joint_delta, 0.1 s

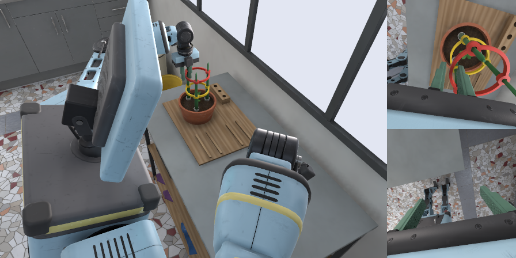R joints 10 138 36 117 141 -84 44, 345 -260 435, 0 0 -100, 0 -100 0, 110. L joints 124 65 -97 79 95 -96 104, 514 491 268, 1 -1 -100, 100 0 1, 22. Torso joints 460. Base. Camera 119 -459 986, 28 63 -72, 91 -42 -1

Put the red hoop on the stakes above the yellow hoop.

R501499500501500500500500 L517500511500502472501500 B500500500
